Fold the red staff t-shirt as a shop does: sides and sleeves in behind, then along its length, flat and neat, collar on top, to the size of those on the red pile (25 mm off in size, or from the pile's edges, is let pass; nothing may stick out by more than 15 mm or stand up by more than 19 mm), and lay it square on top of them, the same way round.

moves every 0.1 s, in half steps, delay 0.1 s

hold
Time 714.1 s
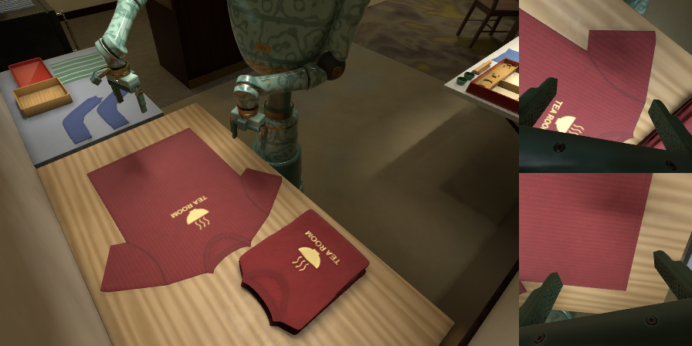C547 R388665485500600501414500551110e401583551 L493684458500600500586500449110e561622483

Le503500490
Le508500473
Le511498464
hold
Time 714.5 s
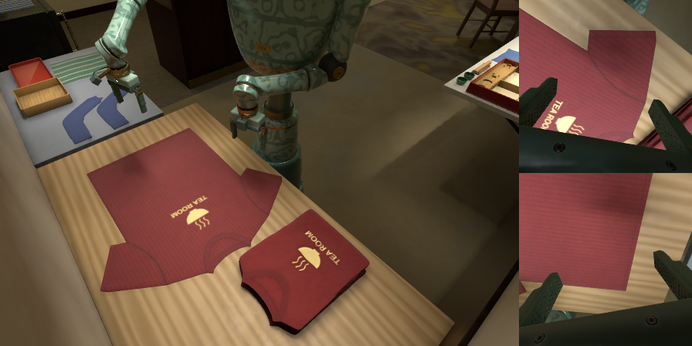C547 R387665485500600501414500551110e401583551 L493684458500600500586500449110e562622480

R502498501
hold
hold
hold
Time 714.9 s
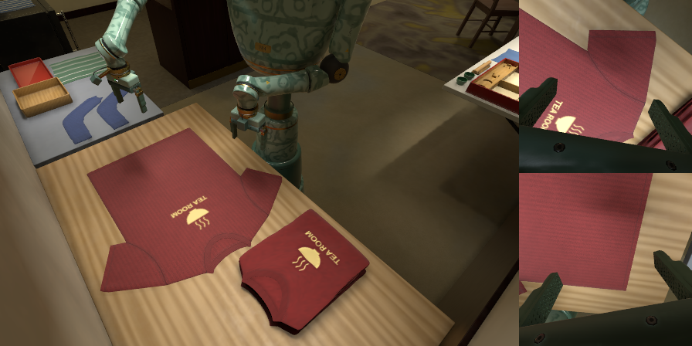C547 R388665485500600501414500551110e401583551 L493684458500600500586500449110e563622478

hold
B500500494
B500500480
B500500462
B500500447
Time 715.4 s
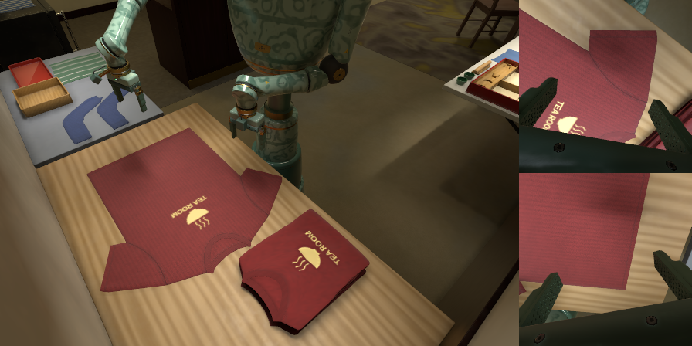C547 R387665488500600501415500553110e402583554 L492684458500600500585500447110e562622477

B500500438
B500500434
B500500435
B500500443
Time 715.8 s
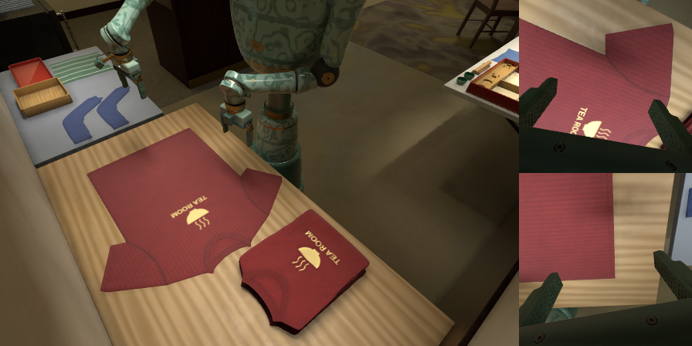C547 R383665513501600501425500567110e409583574 L481684465500600500574500433110e553622471

B500500456
B500500472
hold
hold
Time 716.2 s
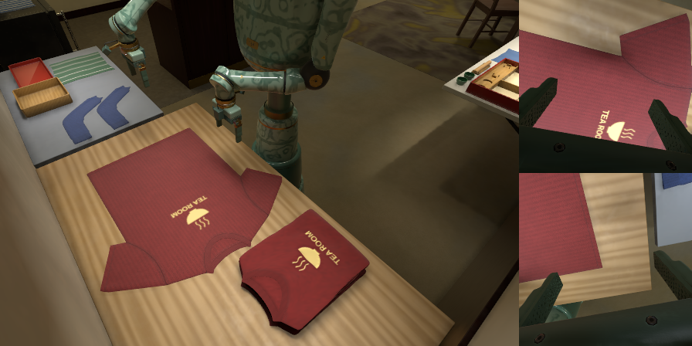C547 R383665532501600500435500576110e417583590 L473684471500600500564500424110e546622467

hold
hold
hold
R502498501500498500460 L505496497
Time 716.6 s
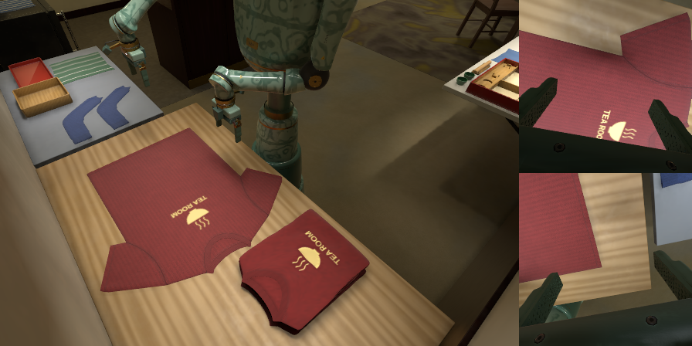C547 R383665532501600501435500576110e417583590 L473684471500600500564500423110e546622467

R502498499500494500460 L511492491
R505498497500488500460 L520488483
R507498496500482500473 L528482475
R511496497500474500500 L539474466
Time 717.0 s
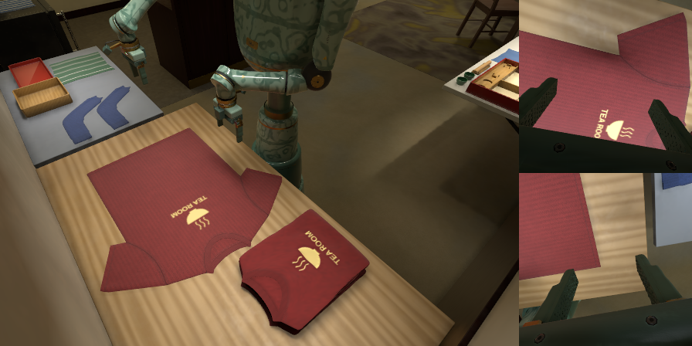C547 R383664532501600500432500573065e417583590 L476683470500600500564500423110e548622467

R513496498500468500500 L548470456
R514496496500464500500 L554468451
R514496494500464500500 L557466448
R514496494500462500500 L558468446e554494474
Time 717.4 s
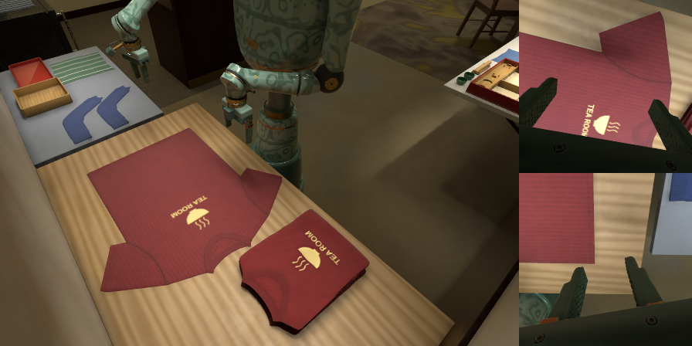C547 R386664531501600500417500556047e417582590 L485677461500600500564500423110e558623464

R514496496500462500500 L558470446e553492470
R512496495499462502500 L560470447
R514496494499464502500 L560472445
R514494494500464500500 L560474445
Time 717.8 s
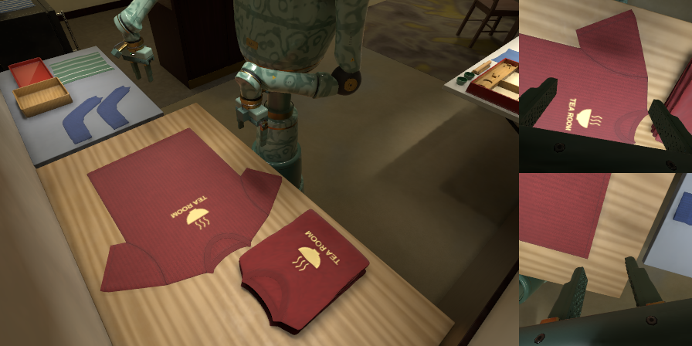C547 R388663530500600500405500532047e417582591 L497670450500600500564500423110e570621459

R514494494500462500500 L560476447
R512496495500462500500 L560476447
R514496496500462500500 L560478445
R514496494500462500500 L562480445
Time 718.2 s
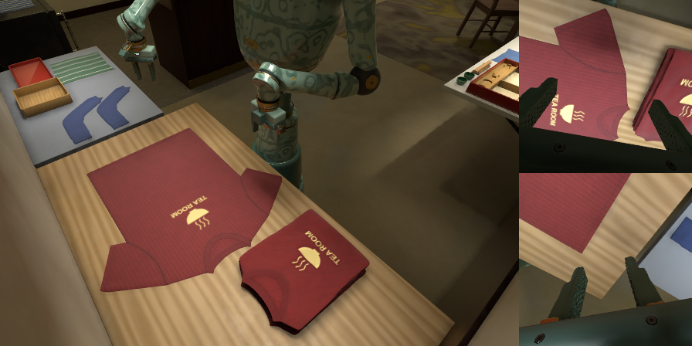C547 R391662529500600500400500504047e417582591 L510665438499600500564500423110e582617453

R514496494500462500500 L562480445
R514496494500464500500 L562480445
R514496496500464500500 L562480445e550462477
R514496494500462500500 L562482445e549462483
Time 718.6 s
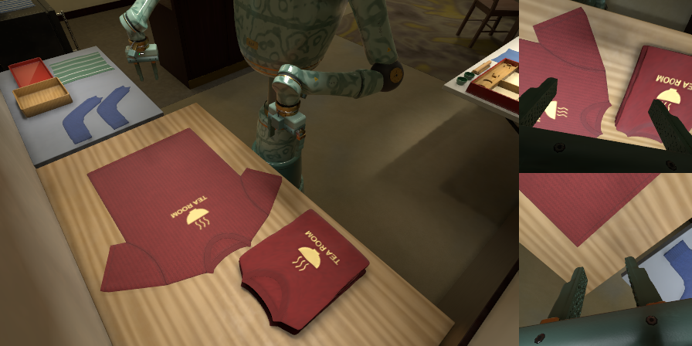C547 R394661528500600500403500477047e417582592 L524660427499600500564500424110e594610446

R514496494500462500500 L560484445e546462486
R512496495500464500500 L560486447e543464490
R512496495500468500500 L557488450e537468494
R509496497500472500500 L548490458e528474496
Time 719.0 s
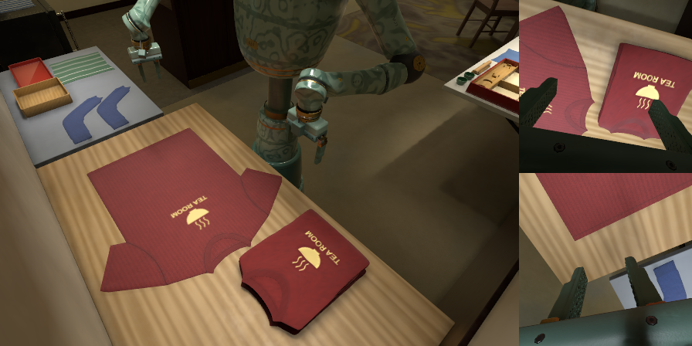C547 R397661526500600500413500451047e417582592 L537657416499600500565501424110e604602444

R507496498500478500500 L537492467e520480497
R504498499500486500500 L525494478
R504498499500492500500 L516498488
L508498494
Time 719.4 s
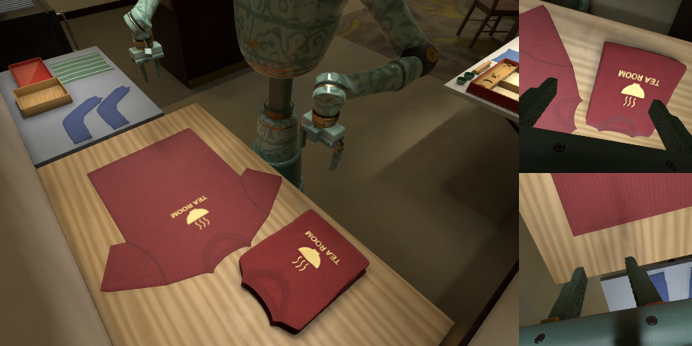C547 R399660526500600500422500437047e417582592 L545655408499600500565501424110e609597443

hold
R500500500 L500500500
hold
L500500500500502500460
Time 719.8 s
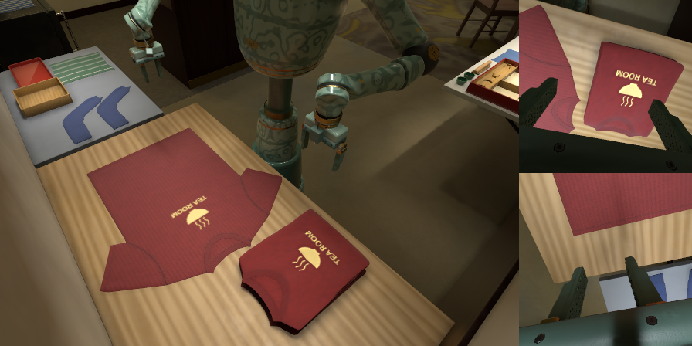C547 R399660526500600500423500436047e417582592 L546655408500600500565500424110e610597443

L498500501500504500460
L494500500500506500460
L488500499500512500476
L482502499500518500500
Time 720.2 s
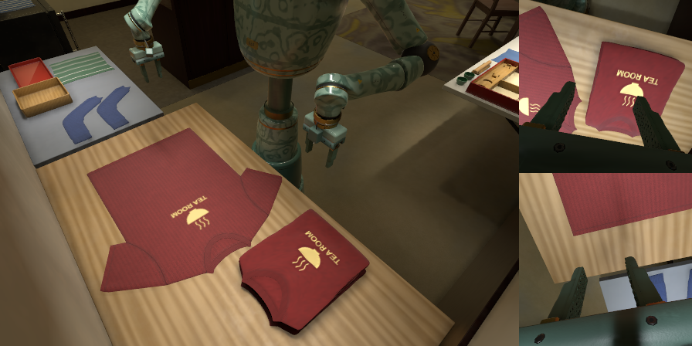C547 R399660526500600500423500436047e417582592 L545655408500600500563500422061e609597443

R502500501 L473504500500526500500
L467504499500532500500
R502500501 L465504498500536500500e472512483
R502500499 L463504499500538500500e469514485
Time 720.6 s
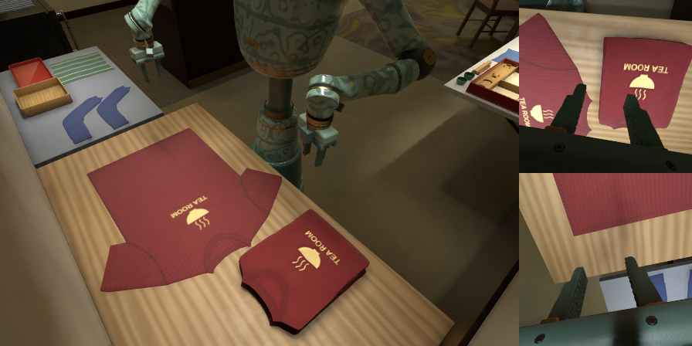C547 R399660526500600500423500436047e417582592 L540656407500600500548500412046e605598439

L463504499500538500500e467514484
R504500501 L461504499500538500500e468512482
L461502499500538500500e467512484
R502500501 L463504499500538500500e467512486
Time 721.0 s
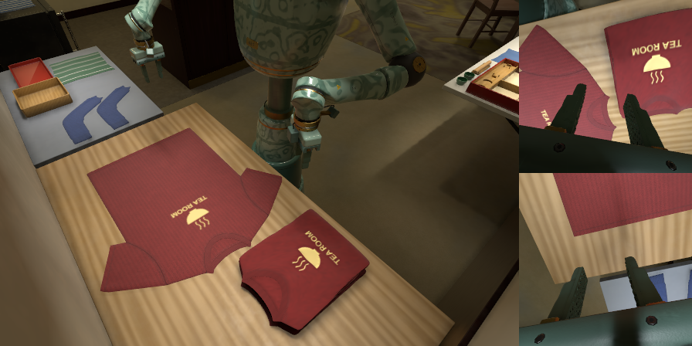C547 R400660526500600500423500436047e417582592 L532657407500600500521500402046e599601435

R502500499 L463504499500538500500e468512488
L463504497500538500500e466512488
L461504497502538501500
R502498501 L461504499501538502500
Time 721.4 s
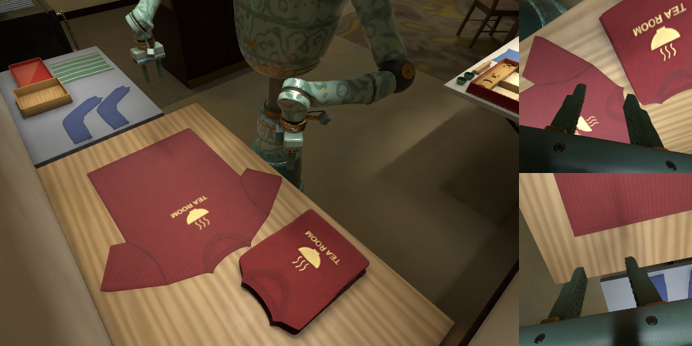C547 R400660525500600500423500436047e417582592 L524658406501600500493500400046e591603432

R502498501501500502500 L461502499499538502500
R504500501 L463504499500536500500
R504500499500500500500 L463504499500536500500
L461504499500538500500
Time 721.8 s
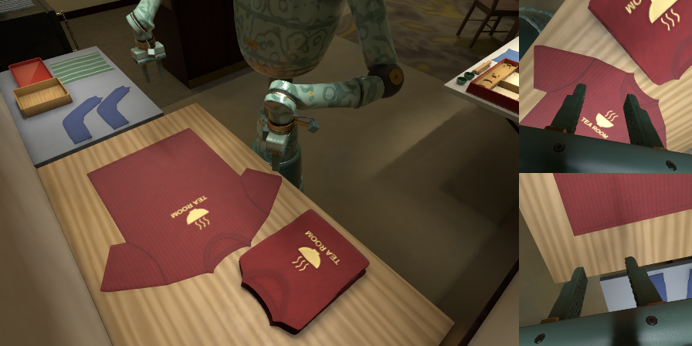C547 R401660526499600500423500436047e417582592 L515659406501600500466501406046e584605430

R502500499 L461504499500538500500e463510497
L461504499499538502500e463510499
R504500501 L463504497499536502500e465508498
L467502499500534500500
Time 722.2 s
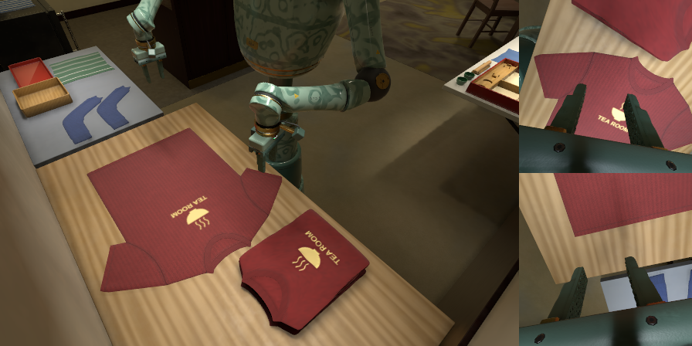C547 R401660525500600500423500436047e417582592 L507660405501600500441501419046e576607428

L473502500500528500500
L477502500500522500500
R502500499 L485502500500514500500
L492500500499510502500
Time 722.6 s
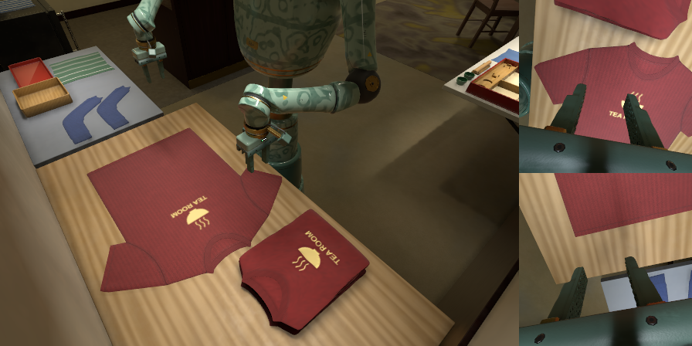C547 R401660525500600500423500436047e417582592 L501661405501600500425501434046e570607427

hold
hold
hold
R500500500 L500502500
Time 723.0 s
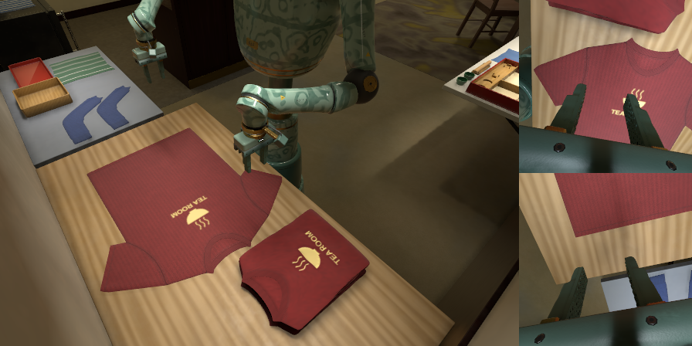C547 R402660525500600500423500436047e417582592 L500661405500600500422500437046e569607427

R500506500e500506500 L500508500e500502492
R500516500e500516500 L500516500e503506484
R500526500e499528502 L502524501e504512480
R500534500e499536502 L502534501e503522482
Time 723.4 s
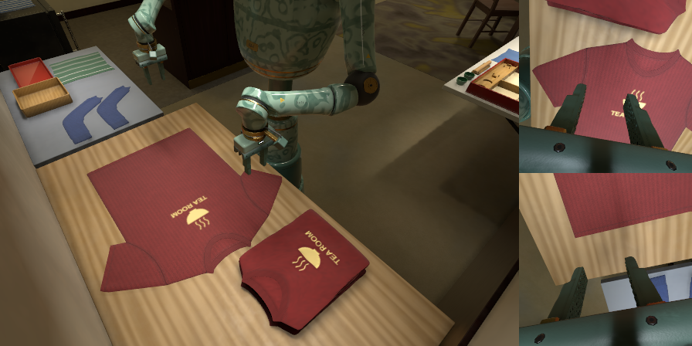C547 R401663525500600500423500436047e417584592 L499663405500600500422500437046e569608426

R502542501e500542500 L502542501e503528484
R502550501e500546500 L500548500e500532485
R500554500e501548498 L500552500e500534487
R500550500e501548498 L500552500e501536490
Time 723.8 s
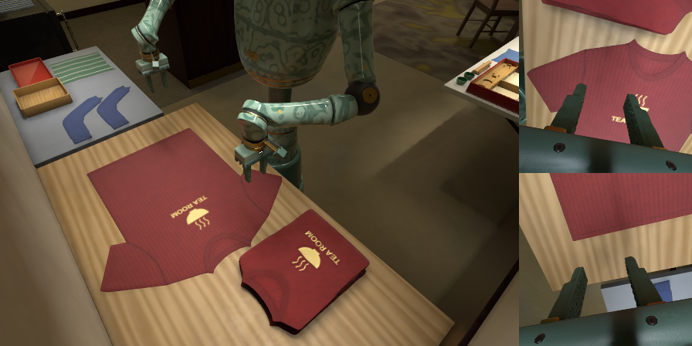C547 R402673525500600500423500436047e417592592 L500673405500600500422500437046e570614423

R499544502e500544500 L500544500e500536492
R499540502e499542502 L502542501e500536492
R499542502e500542500 L502542501e500536492
R500540500e500542500 L500540500e498534491
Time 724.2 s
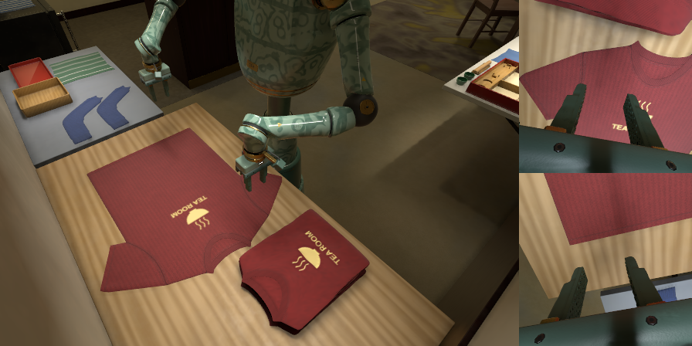C547 R401683525500600500423500436047e417602592 L500683405500600500422500437046e571621421

R500538500e498540499 L500538500e498534491
R500540500e498542499 L499540502e500536492
R502544501e498544499 L502544501e500538494
R502542501e498544499 L502542501501500498500e498538493
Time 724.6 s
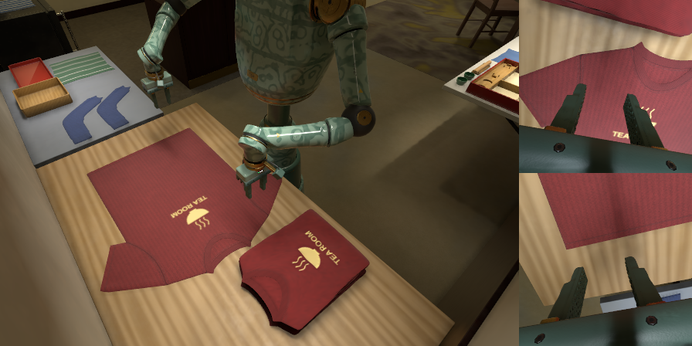C547 R401692525500600500423500436047e417611592 L499692405500600500422500437046e571629419

R500542500e498542499 L500542500e498536491
R500542500e498542499 L500540500e500536492
R500540500e498542501 L502540501e502536492
R502540501e498542501 L499540502e502536492
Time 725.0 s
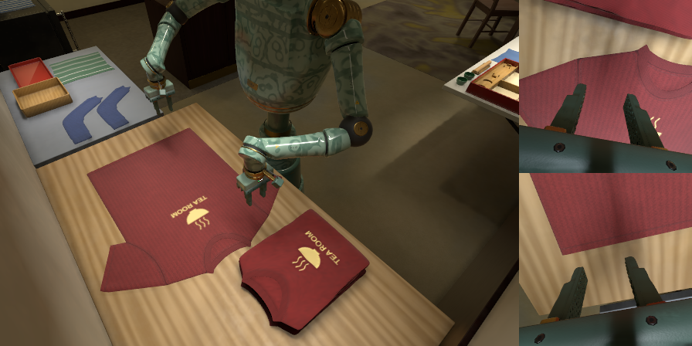C547 R402701525500600500423500436047e417620592 L500701405501600500422501437046e570637417

R500542500e498542501 L500542500e500538492
R499542502e498544501 L500542500e502538492
R500544500e498544501 L500546500e502538492
R502544501e498542499 L500544500e500536492
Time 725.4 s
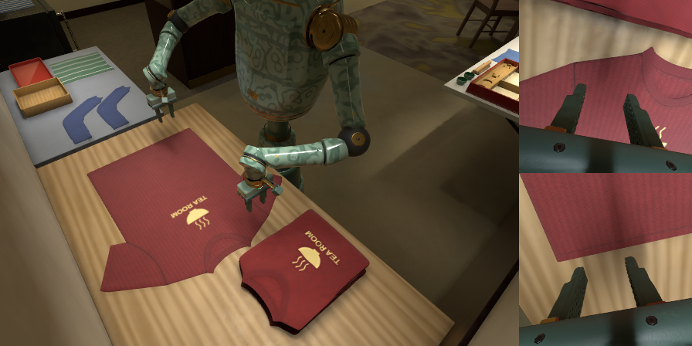C547 R401710525500600500423500436047e416629592 L500710405501600500422501437046e571645416

R500542500e498542499 L502540501e500534492
R500540500e498540501 L502538501e502534492
R502540501e496540501 L500540500e500534492
R500538500e496538501 L500538500e501534490
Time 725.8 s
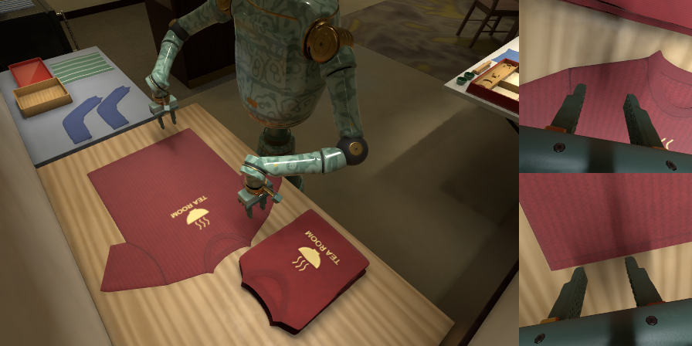C547 R402719525500600500423500436047e416638592 L500719405501600500422501437046e571652414

R499538502e496540501 L500538500e501532488
R500532500e495538503 L499534502e502530486
R502526501e495532503 L500526500e502526486
R500516500e495522503 L500516500e501514488
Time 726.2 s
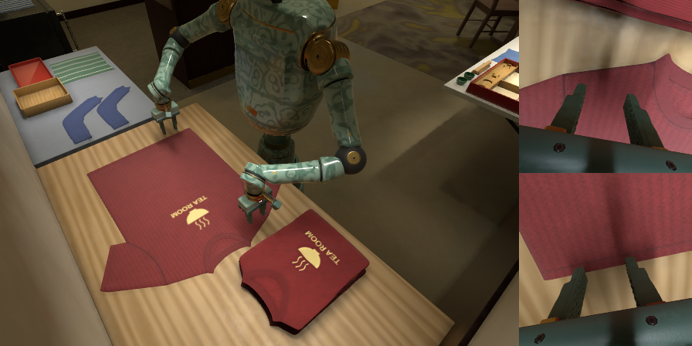C547 R402726525500600500423500436047e415646592 L500727405501600500422501437046e571659412

Le500502492
hold
hold
hold
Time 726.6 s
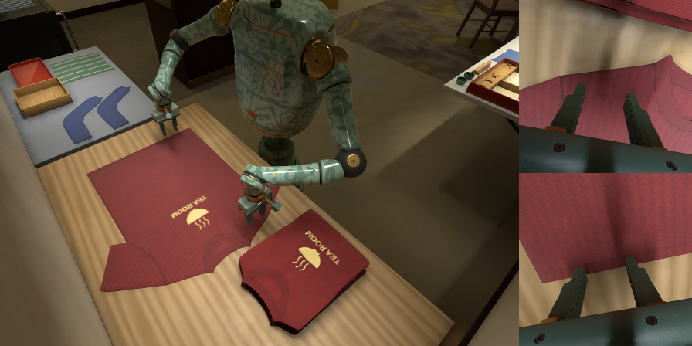C547 R401728525500600500423500436047e414649592 L500728405501600500422501437046e571661410

hold
hold
R502504501 L500504500
R502508501500502500500 L498508499
R502512501 L498512499499500502500
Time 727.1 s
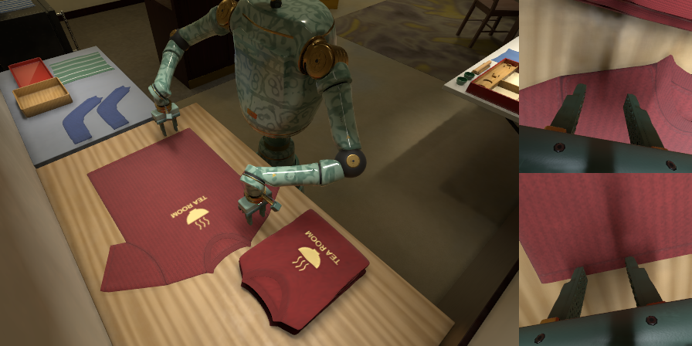C547 R402728525500600500423500436047e414649592 L499728405501600500422501437046e571661410

R500512500 L499512498
R500512500 L499510498
R502510501 L497510497
R502510501 L496510499
